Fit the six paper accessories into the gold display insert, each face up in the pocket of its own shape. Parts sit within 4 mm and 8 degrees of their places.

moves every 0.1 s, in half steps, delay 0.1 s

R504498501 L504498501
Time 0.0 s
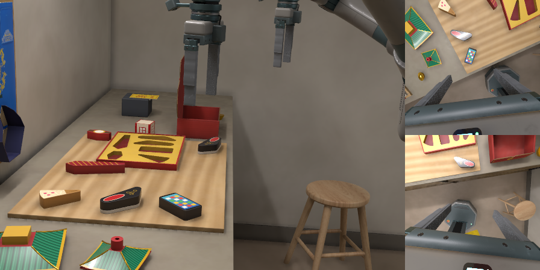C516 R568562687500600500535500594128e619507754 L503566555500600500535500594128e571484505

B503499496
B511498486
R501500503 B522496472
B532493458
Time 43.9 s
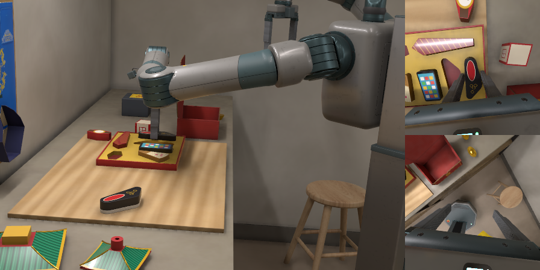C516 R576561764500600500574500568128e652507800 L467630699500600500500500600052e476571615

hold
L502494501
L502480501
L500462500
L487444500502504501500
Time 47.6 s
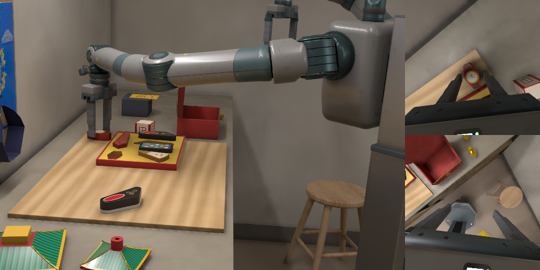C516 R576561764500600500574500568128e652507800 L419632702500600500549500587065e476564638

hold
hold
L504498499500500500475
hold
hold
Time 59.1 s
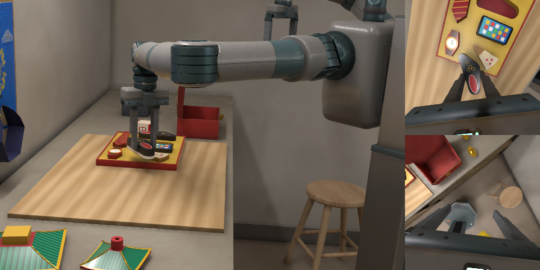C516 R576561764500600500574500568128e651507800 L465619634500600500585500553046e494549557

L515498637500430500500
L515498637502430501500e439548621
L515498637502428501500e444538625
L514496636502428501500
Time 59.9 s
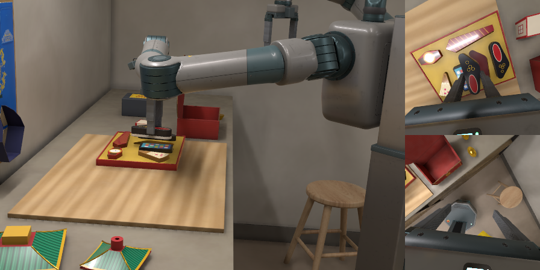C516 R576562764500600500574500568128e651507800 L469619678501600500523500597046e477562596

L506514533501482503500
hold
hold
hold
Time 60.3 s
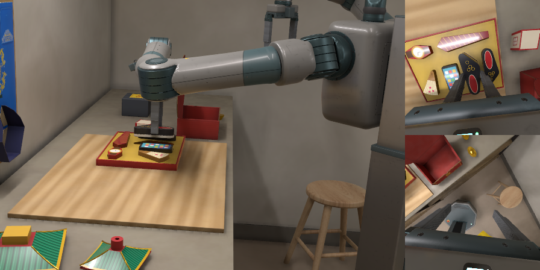C516 R576561764500600500574500568128e651507800 L469622684500600500512500599046e477563600

hold
L503514499500498500500
L503528497
L503536497
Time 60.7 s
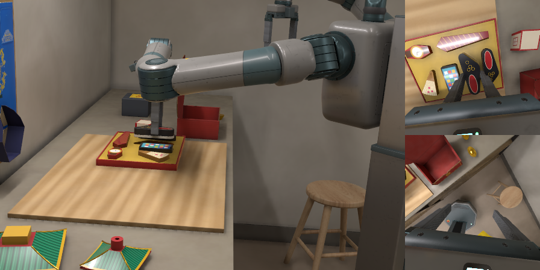C516 R576561764500600500574500568128e652507800 L469624684500600500511500599046e477564599

L503532497
L503526499
L502522501
L502516501
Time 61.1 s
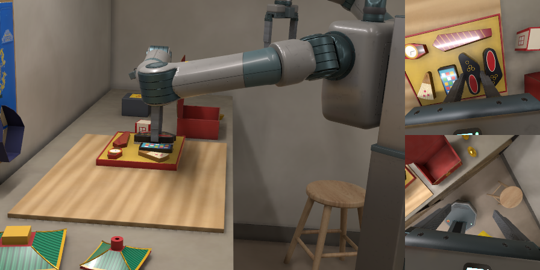C516 R576561764500600500574500568128e651507800 L469629684500600500511500599046e477566599

L502510501
hold
hold
L503498499
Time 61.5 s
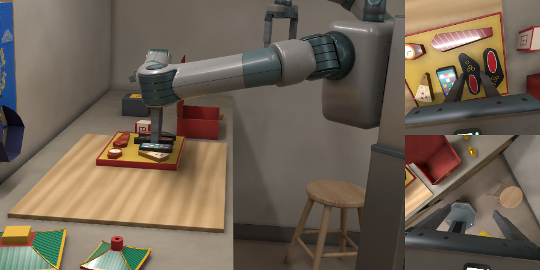C516 R576561764500600500574500568128e651507800 L469631684500600500511500599046e477567599

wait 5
L503498499
hold
hold
L503498499500500500506
hold
hold
hold
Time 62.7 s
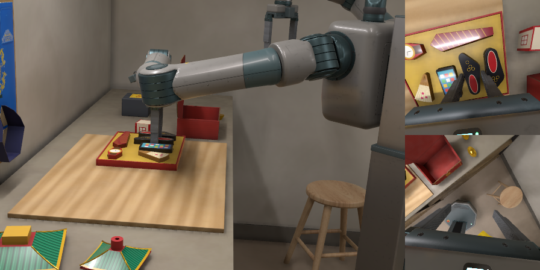C516 R576561764500600500574500568128e651507800 L469631683500600500511500599052e477567599

L502490501
L502476501
L504454499
L507432498
L516412497
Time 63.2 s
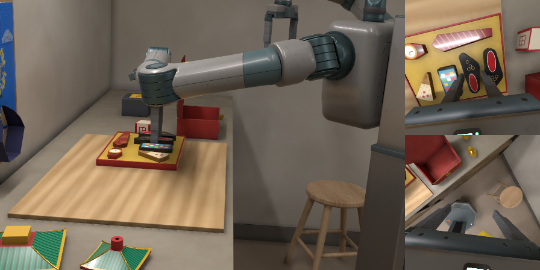C516 R576562764500600500574500568128e651507800 L470627683500600500511500599052e477565599

L525396495
L536390492500500500540
L543394490500500500540e493458508
L545410491500500500540
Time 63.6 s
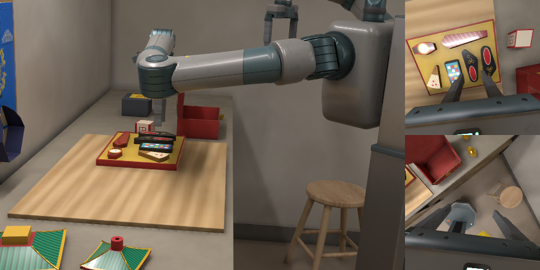C516 R576561764500600500574500568128e651507800 L473610683500600500511500599078e476559599

L538432491498500499536
L527456494e496474505
L516476497
hold
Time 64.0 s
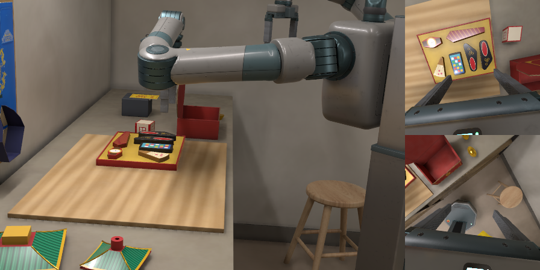C516 R576561764500600500574500568128e651507800 L479599681500600500511500599128e476554600

hold
hold
hold
hold
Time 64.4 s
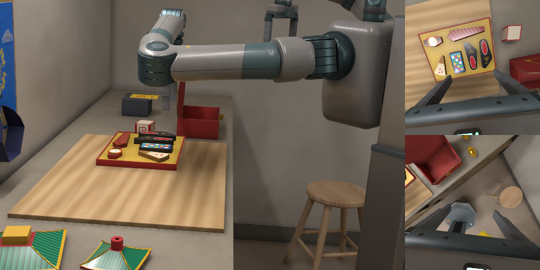C516 R576562764500600500574500568128e651507800 L479599681500600500511500599128e476553600

hold
hold
hold
hold
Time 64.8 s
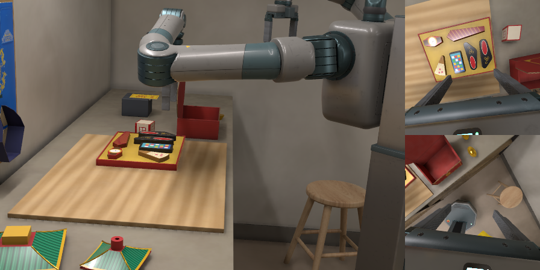C516 R576561764500600500574500568128e651507800 L479599681500600500511500599128e476553600

hold
hold
hold
hold
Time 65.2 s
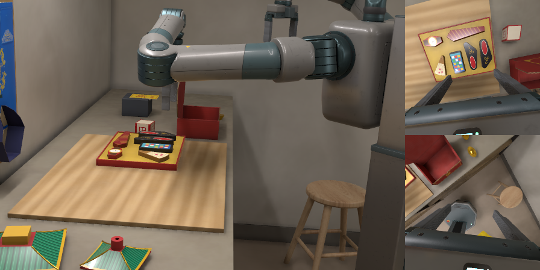C516 R576561764500600500574500568128e651507800 L479599681500600500511500599128e476553600

done
